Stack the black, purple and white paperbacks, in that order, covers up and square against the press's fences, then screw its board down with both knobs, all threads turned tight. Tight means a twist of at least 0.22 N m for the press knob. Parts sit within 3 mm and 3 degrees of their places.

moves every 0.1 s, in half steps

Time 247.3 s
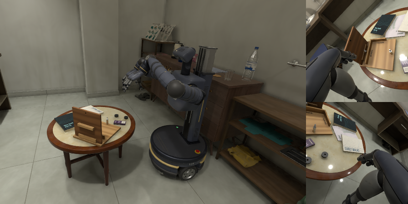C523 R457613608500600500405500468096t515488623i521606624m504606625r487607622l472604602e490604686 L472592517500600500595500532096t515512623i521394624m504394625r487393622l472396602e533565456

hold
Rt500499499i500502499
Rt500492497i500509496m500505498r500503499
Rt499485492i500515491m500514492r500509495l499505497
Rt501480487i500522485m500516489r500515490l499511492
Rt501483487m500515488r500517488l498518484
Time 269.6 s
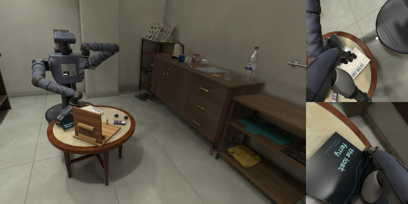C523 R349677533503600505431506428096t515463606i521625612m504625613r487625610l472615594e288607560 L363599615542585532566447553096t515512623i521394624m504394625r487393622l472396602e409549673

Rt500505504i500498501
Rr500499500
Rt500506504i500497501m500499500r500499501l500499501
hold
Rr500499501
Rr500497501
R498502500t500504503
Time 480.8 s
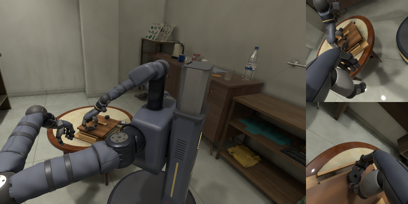C523 R407657491501600500404501471027t515526624i523569625m506567624r490542556l478542551e488578545 L400633424500600500464500407036t515479624i521428626m504428626r488427622l472425609e408600328

R502500498502572500500t505518495r500501500
R501500496502582500500
R501500496500592502500
R501500496500600502500e433498450
R499500496502604500500
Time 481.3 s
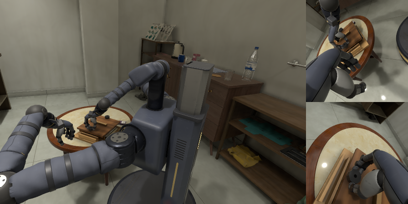C523 R408657491500600499412501548027t516526624i523569625m506566624r490543556l478542551e478581538 L400633424500600500464500407036t515479624i521428626m504428626r488427622l472425609e408600328

R499500496502604500500e427504435
R499500496502604500500
R499500496502604500500e439514433
R498500498500604500500
R498500498500604500500e457526445
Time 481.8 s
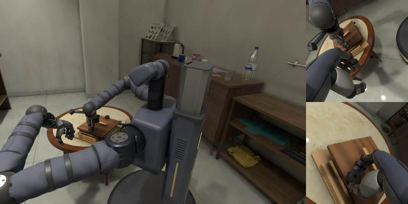C523 R408657490501600500490500599027t516526624i523569625m506566624r490543556l478542551e461585522 L400633424500600500464500407036t515479624i521428626m504428626r488427622l472425609e408600328

R500502498502604500500e462504440
R498502498502600500500e468484440
R498500498502568500500e480484458
R498500500500528500500
Rt502516496m500496499
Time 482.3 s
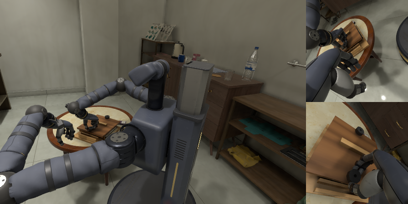C523 R408657490501600500556499583027t517526624i523570625m506566624r490543556l478542551e454584511 L400633424500600500464500407036t515479624i521428626m504428626r488427622l472425609e408600328

Rt502512497i499493498m501498499
hold
hold
R500500500500502502500t501507498i499495499m500499499
R502500500t500501500i500499500m500499500
Rt500499500i500501500m500501500
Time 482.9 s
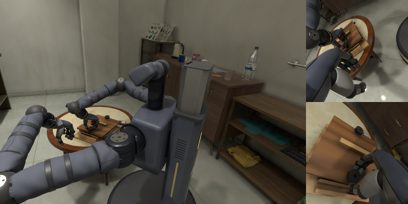C523 R408657490500600500557500582029t516524624i523570625m506567624r490543556l478542551e454584511 L400633424500600500464500407036t515479624i521428626m504428626r488427622l472425609e408600328

R500500500500496500500t500498500i500503500m500502500
R500500500500488500500t500497500i500504500m500504500
R498500502500474500500t500495500i500505500m500506501r500499501l500499501
R498500502498440500500t499495500i500502500r500500503l500500503e514474516
R500500502498408500500t499497500m500504501r500498506l500499504
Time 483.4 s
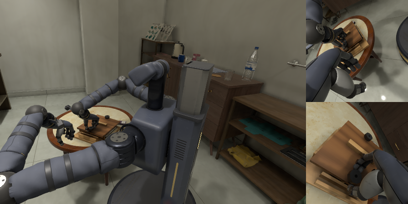C523 R407657490500600500526500597040t516519624i523575625m506574625r490543558l478542553e456581513 L400633424500600500464500407036t515479624i521428626m504428626r488427622l472425609e408600328

R502498502500394500500r500499503l501498506
R500498502500392500500r500497504e543466551
R498498502498392502500r500498504l500499502
R500500502498394502500l500500502e559480563
R500500502498394500500
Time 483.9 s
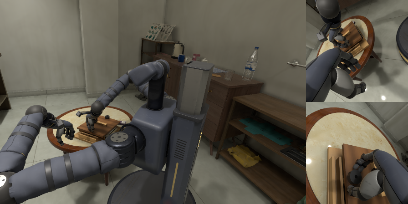C523 R407657490501600500431500573042t515518624i523575625m506575625r490539565l478540558e468573527 L400633424500600500464500407036t515479624i521428626m504428626r488427622l472425609e408600328

R500500500500392500500r500501501e571494567
R498500502498392500500r500501501
R498498502498396500500l501499501e565500550
R498498502498416502500
R498500500498436502500e523480507
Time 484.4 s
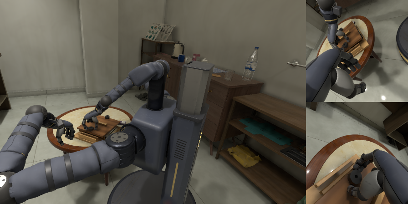C523 R408657490501600501400501490042t515518624i523575625m506575625r490540566l479539560e485573541 L400633424500600500464500407036t515479624i521428626m504428626r488427622l472425609e408600328

R498500502498446500500
R496498502498450500500
R496500502498452500500e507516511
R498500500498452500500e512554529
R500500500500450500500e513580535
